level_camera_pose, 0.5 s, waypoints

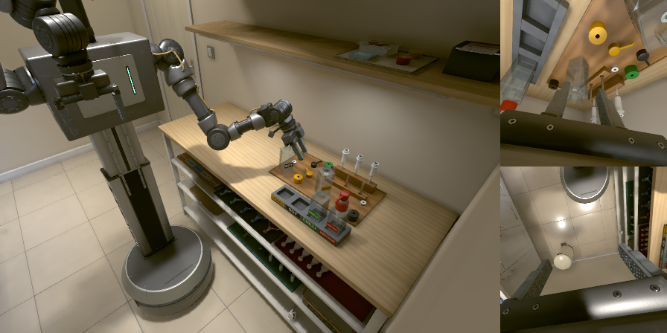R -399 309 598, 0 100 0, 74 0 67, 110. L 210 631 905, 47 86 -19, 45 -5 89, 44. Base. Camera 819, -1 61 79, 100 2 0
R400577399500600500574500567110 L553658476547586481545495589044 B500500500

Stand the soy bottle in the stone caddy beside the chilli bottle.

R400577400 L541653505555583494510500600044
